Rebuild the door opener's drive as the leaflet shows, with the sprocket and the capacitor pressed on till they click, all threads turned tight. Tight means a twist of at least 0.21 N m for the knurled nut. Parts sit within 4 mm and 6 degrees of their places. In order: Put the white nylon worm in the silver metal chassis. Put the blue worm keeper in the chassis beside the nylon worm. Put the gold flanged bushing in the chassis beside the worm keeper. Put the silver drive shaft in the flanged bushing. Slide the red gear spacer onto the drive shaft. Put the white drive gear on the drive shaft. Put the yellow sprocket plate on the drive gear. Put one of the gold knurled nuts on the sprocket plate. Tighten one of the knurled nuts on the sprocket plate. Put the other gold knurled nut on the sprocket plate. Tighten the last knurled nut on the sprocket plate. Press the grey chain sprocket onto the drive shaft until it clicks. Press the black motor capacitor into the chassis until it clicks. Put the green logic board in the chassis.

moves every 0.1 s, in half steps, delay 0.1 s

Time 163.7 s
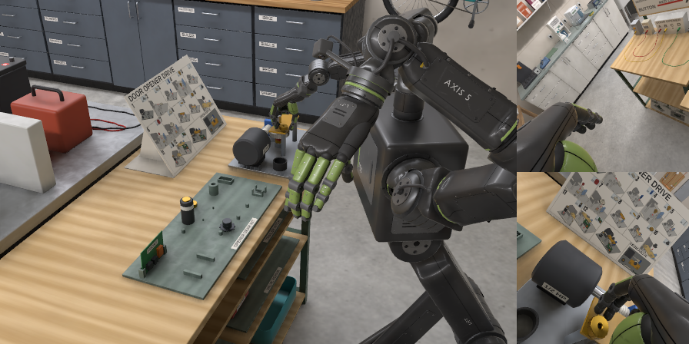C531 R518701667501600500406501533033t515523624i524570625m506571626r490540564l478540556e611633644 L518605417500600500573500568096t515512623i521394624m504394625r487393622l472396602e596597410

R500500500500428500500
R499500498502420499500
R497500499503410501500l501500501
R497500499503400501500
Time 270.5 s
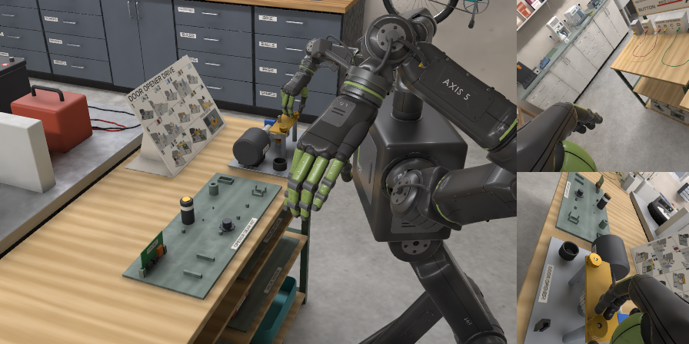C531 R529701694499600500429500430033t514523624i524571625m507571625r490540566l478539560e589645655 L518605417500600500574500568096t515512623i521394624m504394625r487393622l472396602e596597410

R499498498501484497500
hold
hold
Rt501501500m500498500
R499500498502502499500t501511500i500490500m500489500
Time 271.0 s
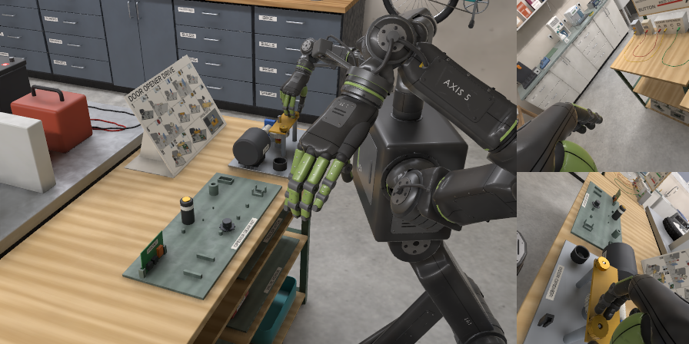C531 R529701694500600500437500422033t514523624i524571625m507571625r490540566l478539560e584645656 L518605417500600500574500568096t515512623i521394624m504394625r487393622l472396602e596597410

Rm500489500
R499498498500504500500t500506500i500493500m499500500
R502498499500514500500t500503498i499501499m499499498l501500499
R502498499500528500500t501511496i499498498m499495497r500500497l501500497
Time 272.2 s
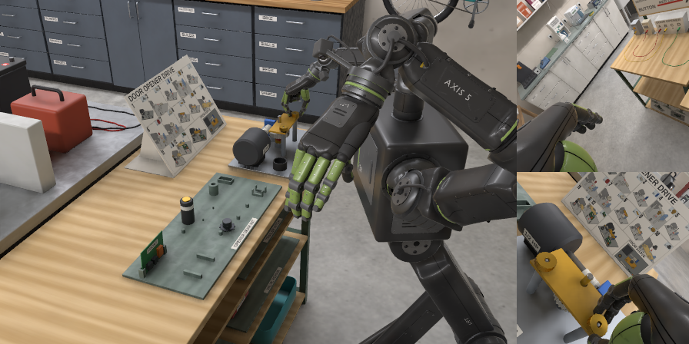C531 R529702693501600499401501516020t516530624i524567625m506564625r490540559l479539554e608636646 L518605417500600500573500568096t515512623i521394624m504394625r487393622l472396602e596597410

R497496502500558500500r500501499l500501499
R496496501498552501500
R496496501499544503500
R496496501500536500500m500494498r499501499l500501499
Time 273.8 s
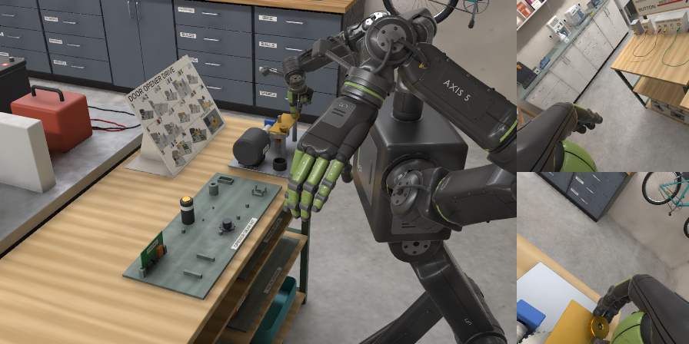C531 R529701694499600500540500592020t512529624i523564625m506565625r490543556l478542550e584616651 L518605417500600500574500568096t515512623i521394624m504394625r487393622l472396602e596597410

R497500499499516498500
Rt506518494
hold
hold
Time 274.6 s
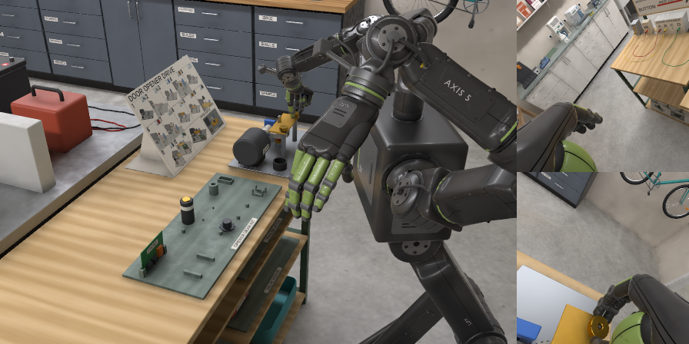C531 R529701694500600500553500585021t513529624i523565625m506565625r490543556l478542550e581619652 L518605417500600500574500568096t515512623i521394624m504394625r487393622l472396602e596597410

R499500498500452500500t500497500i500505500m500505500
R499498498502434499500i500503500m500503500
R502496499502418499500t501498500m500502500r500499502l500499502
R502496499503408501500r500499504l500499503
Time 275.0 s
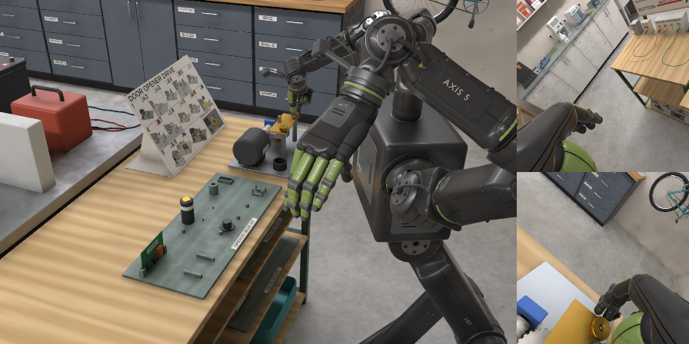C531 R528701694500600500514500599030t513525624i523570625m506570625r490543556l478542551e589612648 L518605417500600500573500568096t515512623i521394624m504394625r487393622l472396602e596597410

R502496499503404501500t502498500i500501500r500497505l501498506
R501496497503406501500r500499506l501499503
R500496500503426501500
R498496501501452502500r500501503l500500502e489478491
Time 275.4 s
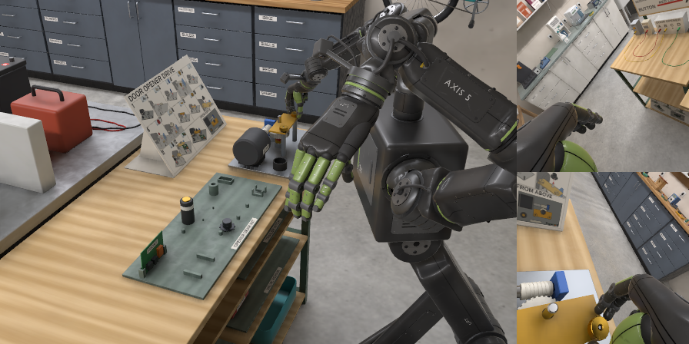C531 R529701693501600499454501589033t515523624i523570625m506570625r490540562l478540556e594608644 L518605417500600500573500568096t515512623i521394624m504394625r487393622l472396602e596597410

R497498502501464502500r500500502
R499496503503468501500r500500502
R502496503504468499500l500500502
R501496502503464501500
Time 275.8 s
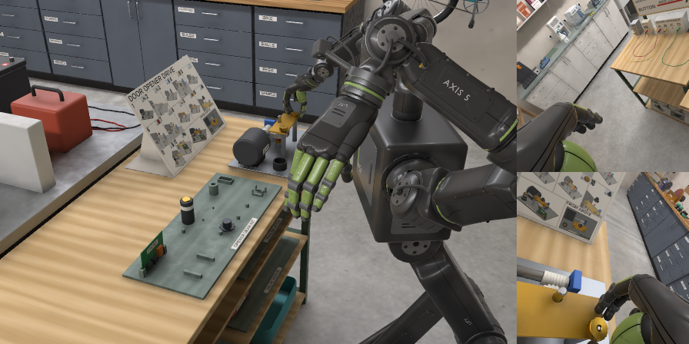C531 R529701694501600499429501570033t515523624i523571625m506571625r490541565l478540558e594606643 L517605417500600500574500568096t515512623i521394624m504394625r487393622l472396602e596597410

R500500500502456499500
R500500500501448497500l501499501
R498500497502444499500
R496498498502436499500
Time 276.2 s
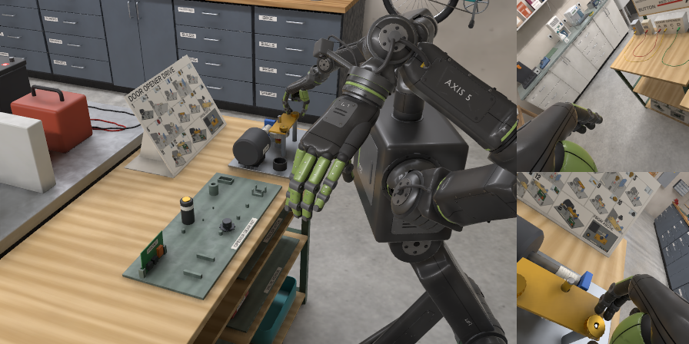C531 R529701694501600500410501545033t515523624i523571625m506571625r490541566l478540559e607624645 L518605417500600500574500568096t515512623i521394624m504394625r487393622l472396602e596597410

R499498498503422498500
R498498497502412499500
R498500497502404499500
R499500498504404499500
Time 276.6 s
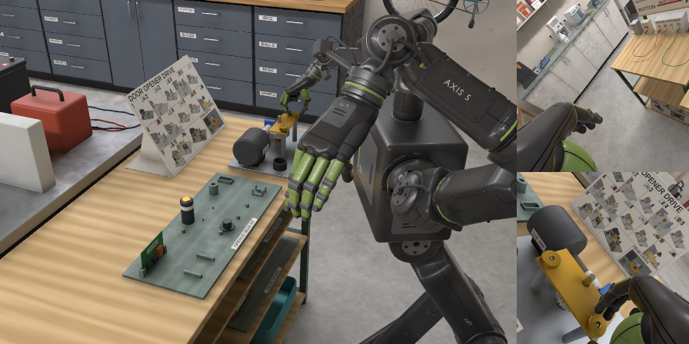C531 R529701694501600500400501491033t515523624i523571625m506571625r490541566l479539560e605641649 L518605417500600500574500568096t515512623i521394624m504394625r487393622l472396602e596597410

R499500498504414499500
R498500497502428499500
R499498496501446497500
R501498497501466497500
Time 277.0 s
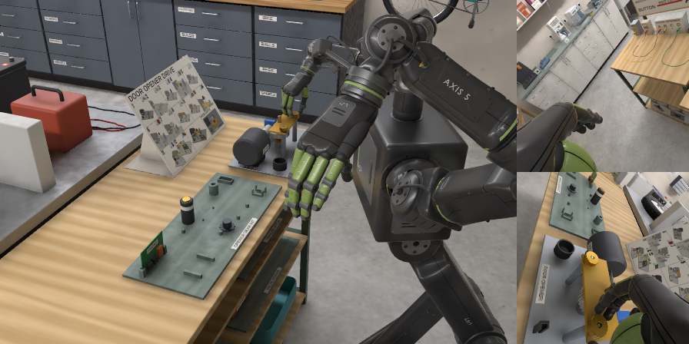C531 R529701694499600500425499433033t515523624i523571625m506571625r490541566l479539560e589646655 L518605417500600500574500568096t515512623i521394624m504394625r487393622l472396602e596597410

R499500498502484499500
R499500498
hold
R499498498501500497500
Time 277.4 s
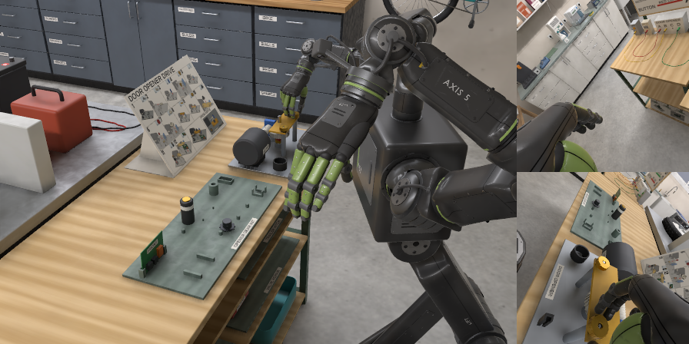C531 R529701694499600500437500422033t515523624i523571625m506571625r490541566l479539560e584646656 L518605417500600500574500568096t515512623i521394624m504394625r487393622l472396602e596597410

hold
hold
Rt500507500i500493500m500492500
R499496498500502500500t500511500i500490500m500489500
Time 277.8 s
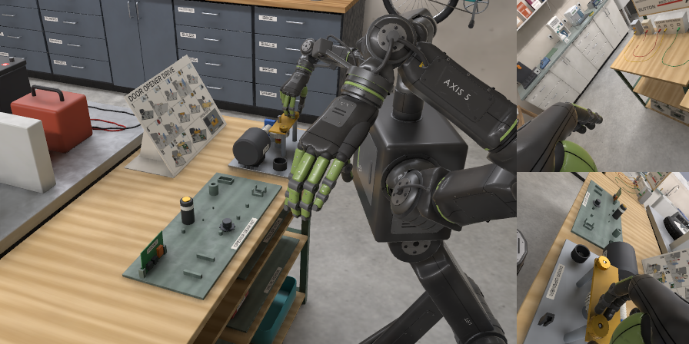C531 R529701694500600500437500422033t515523624i523571625m506571625r490541566l479539560e584646656 L518605417500600500574500568096t515512623i521394624m504394625r487393622l472396602e596597410

Rt500511500i500489500m500488500
Rt500501500i500499500m500499499
R500498500500502500500t502513496i498495498m499494496r500500498l500500498
R500500500500504500500t503526489i498489495m499488493r500500497
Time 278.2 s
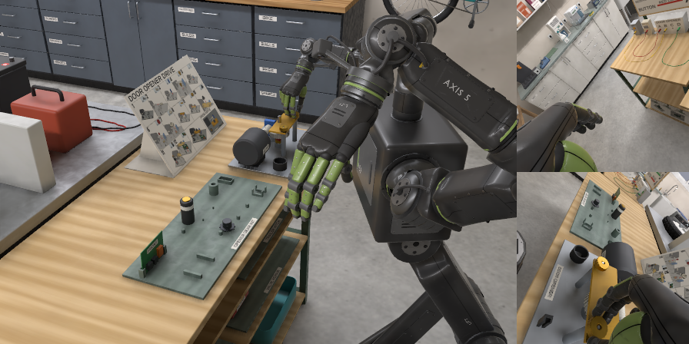C531 R529701693500600500436500423022t515528625i524565626m507564627r490541566l479539560e584645656 L518605417500600500573500568096t515512623i521394624m504394625r487393622l472396602e596597410

R500498500500516500500t504531486i498484494m499484492l501500497
R499496498500532500500t503529487r500500497
R501496497500556500500t503530487i497482494m499482492r500500497l501501497
R502496499498576501500m500482493r500500497
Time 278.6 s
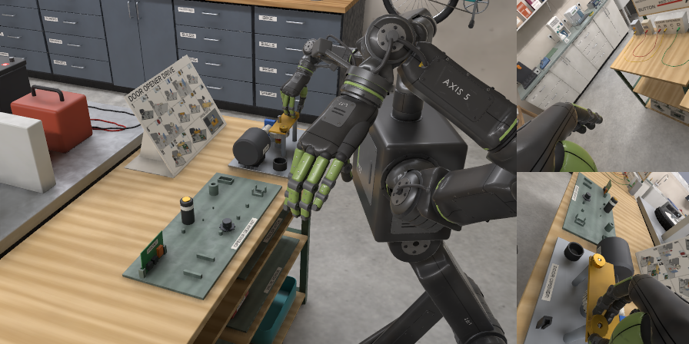C531 R529701694501600500427500431019t515531623i525565625m506564625r490541563l479539557e588645655 L518605417500600500574500568096t515512623i521394624m504394625r487393622l472396602e596597410

R500494500498592501500m500483493r500500497l500500498
R500494500498602501500l500500498
R498494501499598503500r500501497l500500498
R498494501499588503500
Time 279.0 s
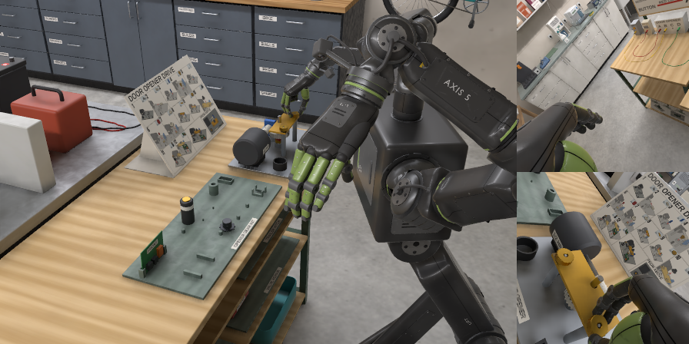C531 R529702693501600500400501498019t515531624i525565625m506564625r491540559l479540553e608639647 L518605417500600500573500568096t515512623i521394624m504394625r487393622l472396602e596597410

R497494502500578500500l500501499
R497494502500562500500r499501499l500501499
R497494502501548502500
R497494502501542502500
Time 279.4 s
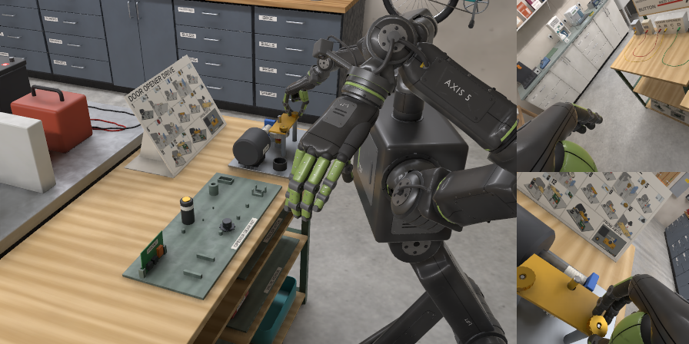C531 R529702693501600499410501544019t516531624i525565625m506563625r490542557l479541552e608626645 L518605417500600500573501568096t515512623i521394624m504394625r487393622l472396602e596597410

R497494502498542501500r500501499l500501499e452424494
R496496501498542501500e459446497
R494496499498544501500e484486501
R494496499499548498500e509520506
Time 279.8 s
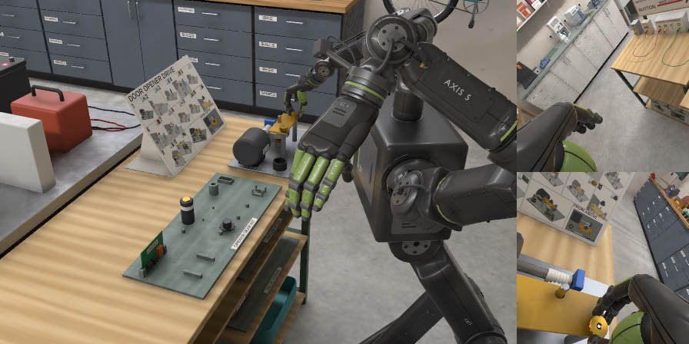C531 R529702693500600499429501570019t515530624i525564625m506563625r490543556l478542551e599611643 L518605417500600500574501568096t515512623i521394624m504394625r487393622l472396602e596597410

R496496501499552498500
R496496501500556500500
R496498501500558500500e479510515
R496498501499560498500
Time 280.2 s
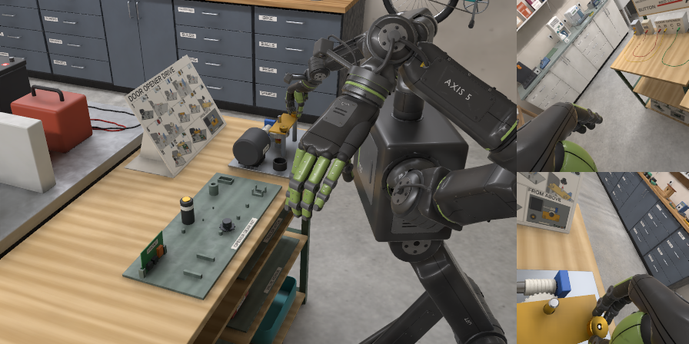C531 R529701694500600499459501591019t514530624i524564625m506563625r490543556l478542551e600615645 L518605417500600500574501568096t515512623i521394624m504394625r487393622l472396602e596597410

R496498501499560498500
R496498501499558498500
R497498499499556498500t506532487
R497498499499556498500
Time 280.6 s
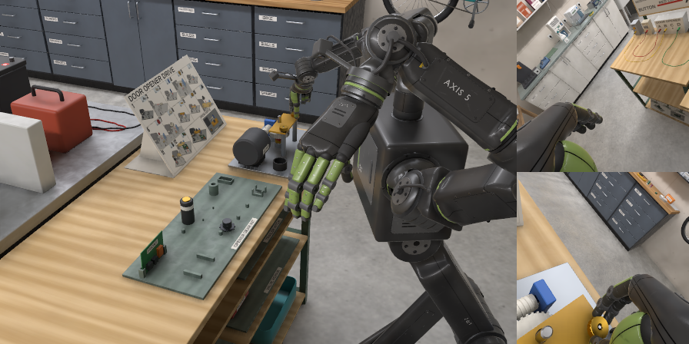C531 R529701694500600499502501600019t513530624i524563625m506563625r490543556l478542551e593617649 L518605417500600500574500568096t515512623i521394624m504394625r487393622l472396602e596597410

R497500499499558498500
R496500501499554498500
R496500501499544498500
R497500499499530498500
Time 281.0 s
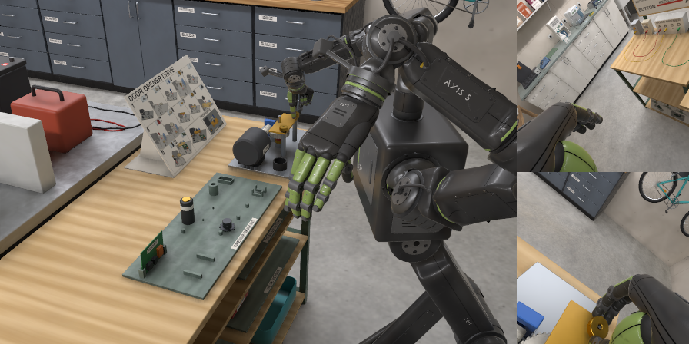C531 R529701694499600500541500591019t514530624i524563625m506563625r490543556l478542551e586622652 L518605417500600500574500568096t515512623i521394624m504394625r487393622l472396602e596597410

hold
hold
Rt505525491i498488496m500488495
R497500499500498500500t502509498i499496499m500496499
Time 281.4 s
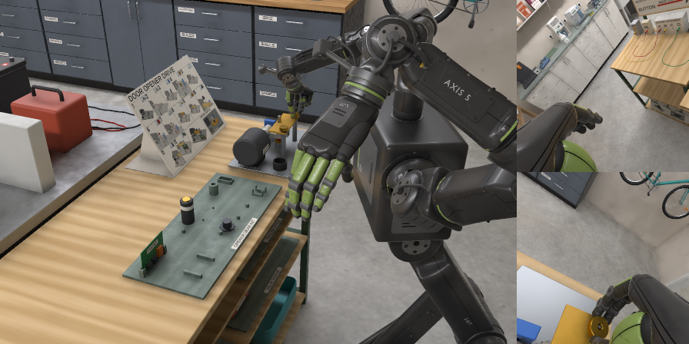C531 R529701694500600500553500585019t514530624i524563625m506563625r490543556l478542551e583623654 L518605417500600500574500568096t515512623i521394624m504394625r487393622l472396602e596597410

R497500499500486500500t500499500i500501500m500501500
R497498499499470498500t500497500i500503500m500503500
R497498499500446500500t500496500i500505500m500505500
R497498499502428499500t500494500i500507500m500507500r500500503l500499504
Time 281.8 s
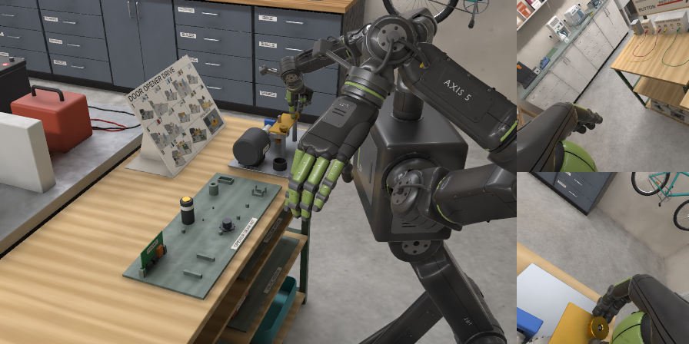C531 R528701694500600500539500592025t514527624i524566625m506566625r490543556l478542551e585622653 L518605417500600500574500568096t515512623i521394624m504394625r487393622l472396602e596597410

R499496498503412501500t501496500i499504500r500499504l500499503
R501496497503400501500t501498500m500502500r500498507l501498506
R503496498503400501500r500499504l500499503
R502498499503406501500m500499500r500501503l500500503
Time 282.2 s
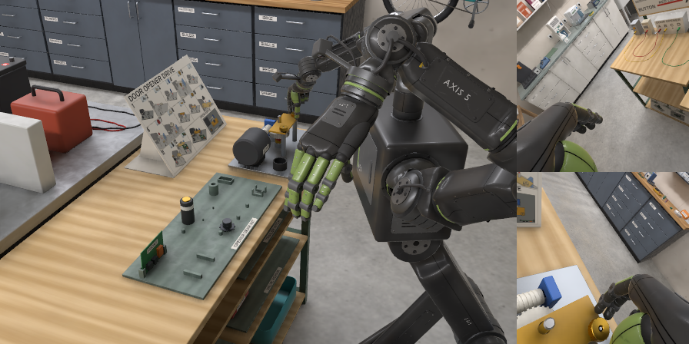C531 R528701694501600499473501596034t515522624i524571625m506572625r490541562l478540556e595615647 L518605417500600500573500568096t515512623i521394624m504394625r487393622l472396602e596597410

R500498500503424501500t500501500r500500502l500500502
R499496503504444502500
R499496506504456502500e518514498
R501496504503460501500r500499501l501500501
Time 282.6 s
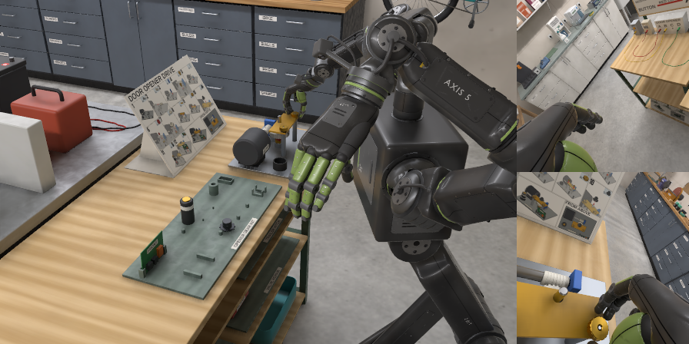C531 R529701694500600500429500570033t515523624i524571625m506571625r490541564l478539558e598609643 L518605417500600500573500568096t515512623i521394624m504394625r487393622l472396602e596597410

R500498500502460499500
R500498500502452499500r500499501
R500498500502440499500r500500501
R499500498502432499500
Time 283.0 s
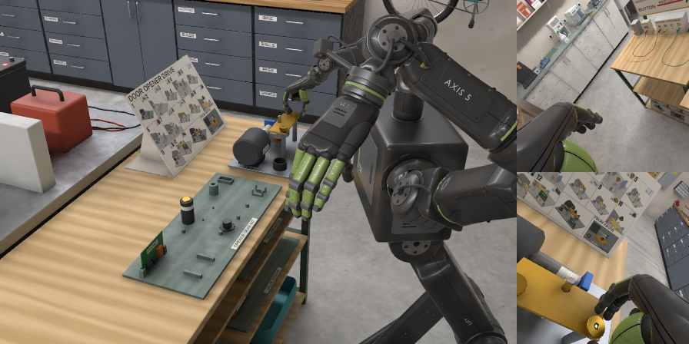C531 R529701694500600500410500543033t515523624i524571625m506571625r490540565l479539559e607623644 L518605417500600500574500568096t515512623i521394624m504394625r487393622l472396602e596597410

R498500497502424499500
R498500497503410498500
R496500498503398498500
R496498498503392498500
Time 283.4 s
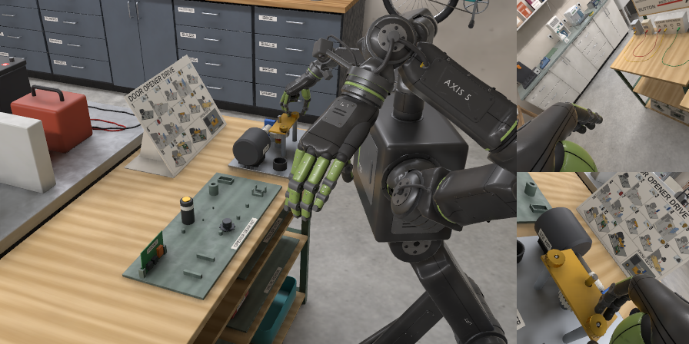C531 R529701694500600500401500483033t515523624i524571625m506571625r490540566l479539559e606642648 L518605417500600500574500568096t515512623i521394624m504394625r487393622l472396602e596597410

R498498497503396501500
R499500496502408499500
R501500497503426498500
R501500497503446498500
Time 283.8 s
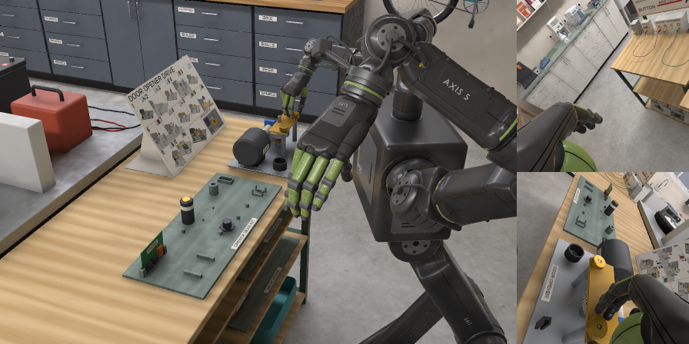C531 R529701694499600500437499422033t515523624i524571625m506571625r490540566l479539559e587646656 L518605417500600500574500568096t515512623i521394624m504394625r487393622l472396602e596597410

R501500497502468496500
R501500497501486497500
hold
hold
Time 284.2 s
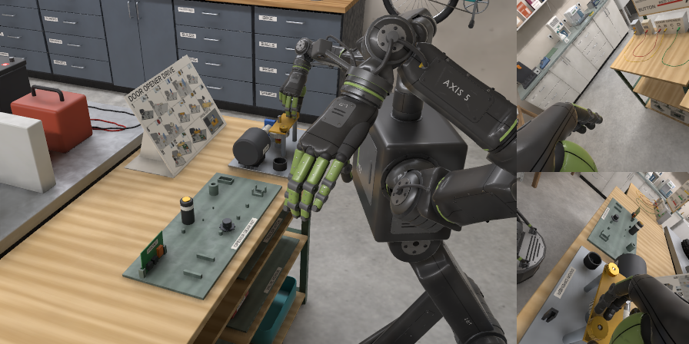C531 R529701693499600500454499411033t515523624i524571625m506571625r490540566l479539559e578646657 L518605417500600500574500568096t515512623i521394624m504394625r487393622l472396602e596597410

hold
R497498499502500499500t500510500i500490500m500489500
Rt500511500i500489500m500488500
R497498499502502499500t500511500i500489500m500489500
Rt501506497i499498498m500497497r500500499
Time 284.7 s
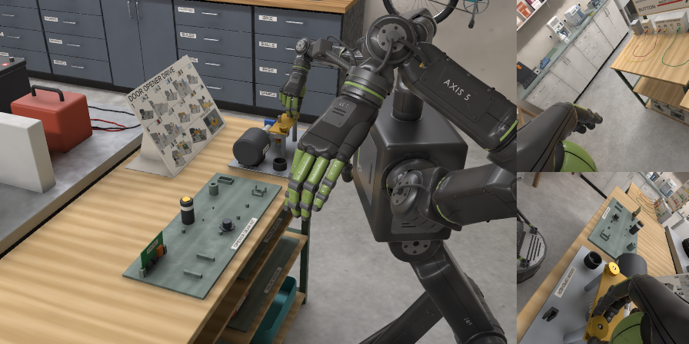C531 R529701693500600500454500411022t515529625i524565626m506565627r490540566l479539559e577646657 L518605417500600500574500568096t515512623i521394624m504394625r487393622l472396602e596597410

Rt502520492i498492496m499492494r500500497l500500498
R501500502499504498500t504531486i497486494m499486491
R500496500499516498500m499485493r500500497l501500497
R499496498500528500500t503529488i497483494m500483493r500500497
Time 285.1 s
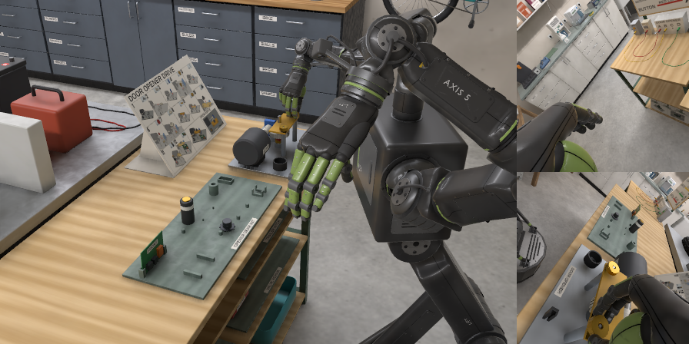C531 R529702694501600500453500412019t515531623i524565625m506565625r490540564l479540558e578646657 L518605417500600500574500568096t515512623i521394624m504394625r487393622l472396602e596597410

R499496498501540502500r500500497l501500498
R499494498498550501500r500500497l500500498
R500496500498554501500r500500497l500500498
R500496500498554501500
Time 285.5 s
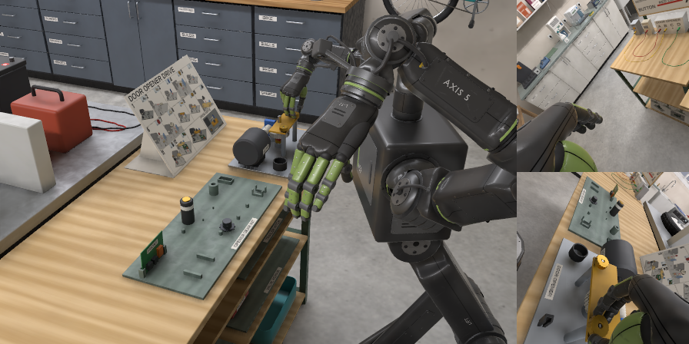C531 R529702694501600500431501428019t515531624i524565625m507565625r490540560l479540555e586646656 L518605417500600500574500568096t515512623i521394624m504394625r487393622l472396602e596597410

R500494500500554500500r500501498l500501498
R498494501500554500500
R498494501501554502500
R498494501499554503500r499501499l500501499
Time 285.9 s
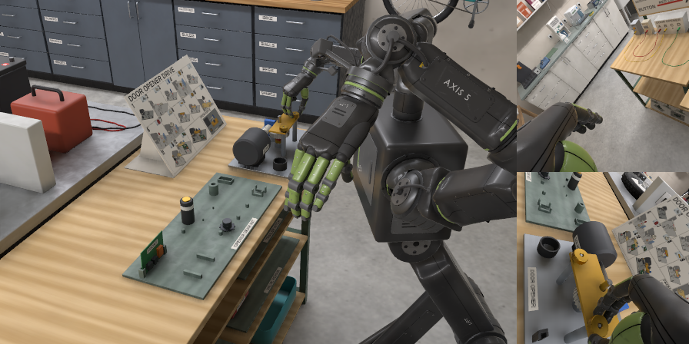C531 R529702693502600500408501460019t516531624i524565625m507564625r491541558l479540552e598645652 L518605417500600500573500568096t515512623i521394624m504394625r487393622l472396602e596597410

R498494501499554503500
R498494501500554500500
R498494501500554500500i498483494r500501499
R498492504499554503500
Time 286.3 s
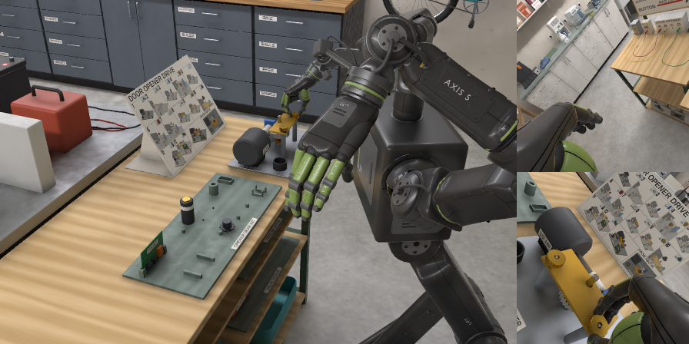C531 R529702693501600499400501498019t516531624i524565625m507564625r490541557l478541552e606641648 L518605417500600500573500568096t515512623i521394624m504394625r487393622l472396602e596597410

R498494504501554502500
R497494502500554500500
R497492502500554500500
R497494502501554502500
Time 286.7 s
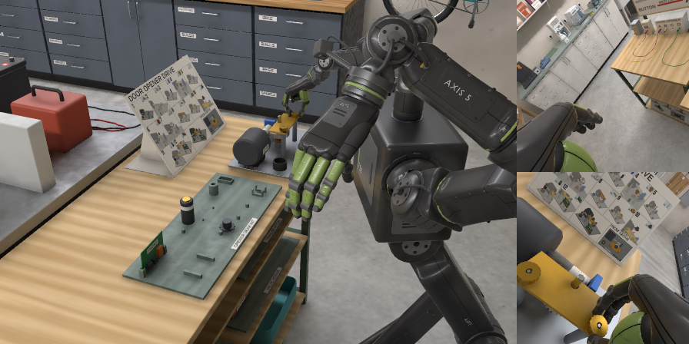C531 R529702693501600499407502537019t516531624i525565625m507564625r490542556l478542551e609630645 L518605417500600500573500568096t515512623i521394624m504394625r487393622l472396602e596597410

R497494502501550502500
R497494502499544503500t501531487m498485494r500501500l500500499
R496496501498544501500e463454496
R496496501498550501500
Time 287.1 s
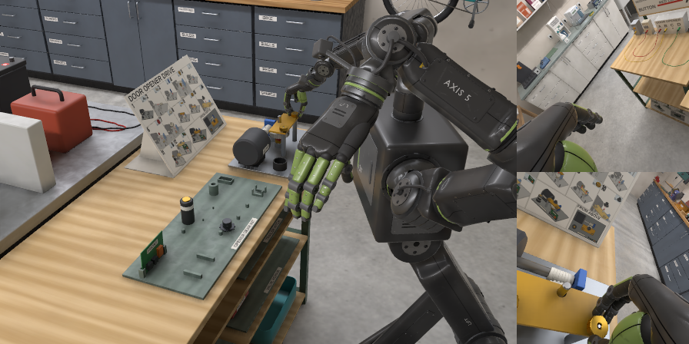C531 R529702693501600499426501568019t515530624i525564625m507564625r490542556l478542551e600612644 L518605417500600500573500568096t515512623i521394624m504394625r487393622l472396602e596597410

R497496502498554501500
R498496504500554500500t507531487i497486495m500484492
R498496504500554500500
R499496503499556498500
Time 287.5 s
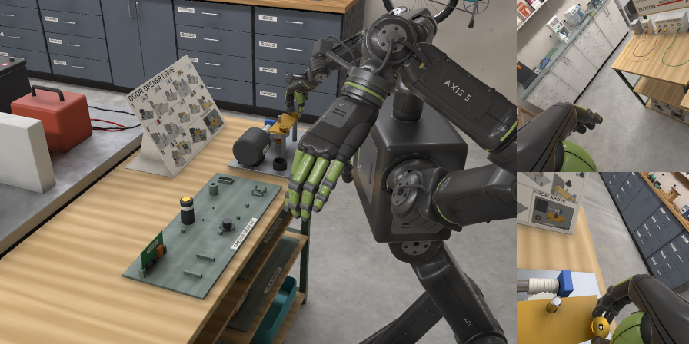C531 R529702693500600499456501590018t511530624i524563625m506564626r490543556l478541551e597612645 L518605417500600500574500568096t515512623i521394624m504394625r487393622l472396602e596597410

R498496501499556498500
R498496501499556498500t510531487
R499498503499556498500
R501498502499556498500t513531486
